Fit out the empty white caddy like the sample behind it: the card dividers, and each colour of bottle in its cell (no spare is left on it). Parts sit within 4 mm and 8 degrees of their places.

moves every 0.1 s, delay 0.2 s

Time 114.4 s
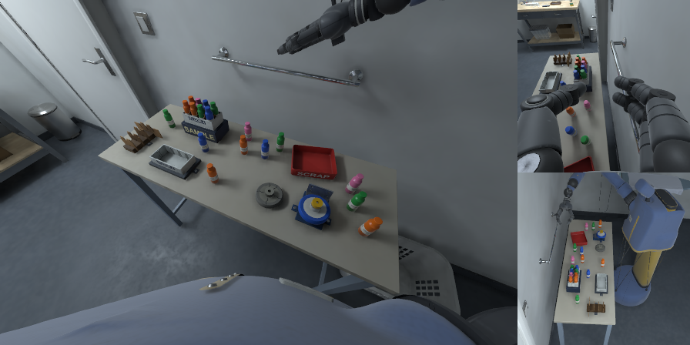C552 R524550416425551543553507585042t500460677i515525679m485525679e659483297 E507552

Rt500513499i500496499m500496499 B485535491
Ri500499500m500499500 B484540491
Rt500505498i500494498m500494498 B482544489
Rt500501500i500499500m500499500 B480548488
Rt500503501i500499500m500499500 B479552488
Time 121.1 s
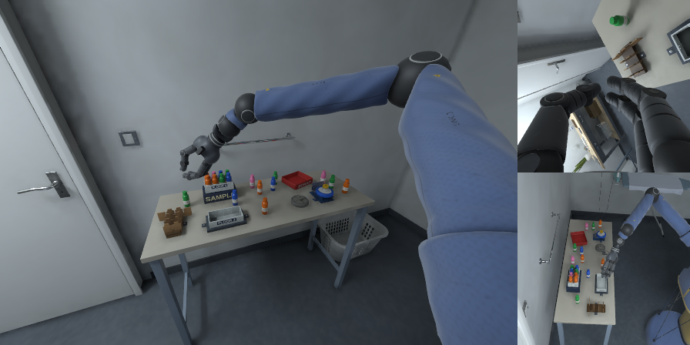C526 R427577411429570511559567456007t500484677i515514678m485514678e593497371 E481526

R486514503468535500500e478514512
R485514503469535500500e477514512
R485513503469535500500e477517512
R486514504470536499500e478518512
R486514504470537499500e476519512
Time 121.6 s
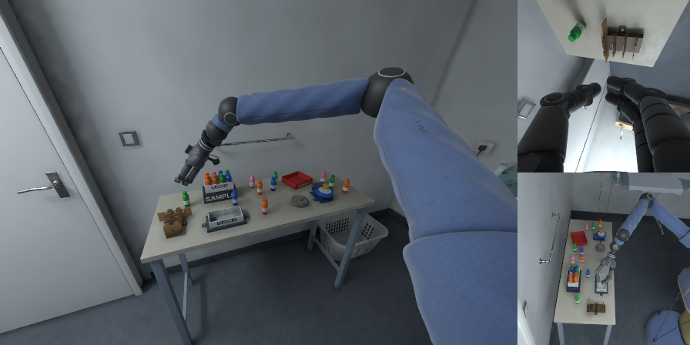C526 R420585413436576510509521403007t500484677i515514678m485514678e580504378 E481526

R486514504471537499500e476520512
R486515504471537499500e477521511
R485514503472538499500e476521510
R485513503473538499500e476522509
R486513503473538498500e475524509
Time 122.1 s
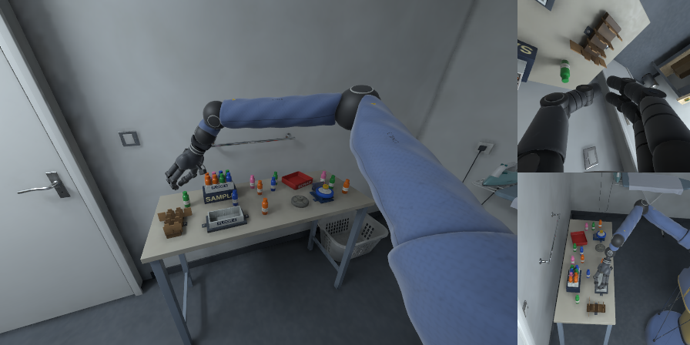C526 R413594416443582507444467424007t500484677i515514678m485514678e568514384 E481526

R487514504473539498500e474523508
R486514504473539498500e473522507
R486514504474539497500e472523506
R485514504474539496500e471523505
R485514504475539496500e471523504
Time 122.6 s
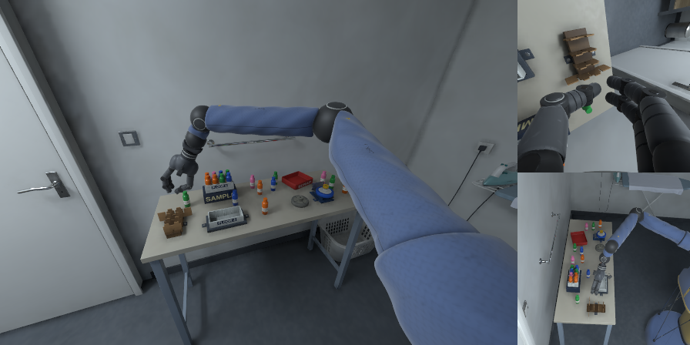C526 R405602419450586502414450504007t500484677i515514678m485514678e554525389 E481526

R486515504476540495500e470524503
R487517503476539494500e470525502
R488522503479536495500e473525501
R489527503483530495500
R493526501489518497500
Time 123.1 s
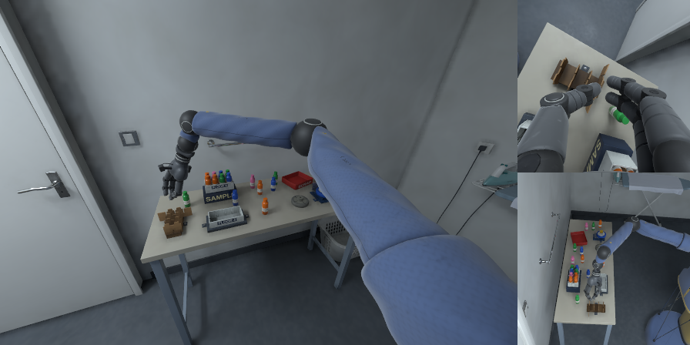C526 R398611421456590494444478580007t500484677i515514678m485514678e539537390 E481526

R497521499496507499500
R500512498500502500500
hold
hold
R499499499
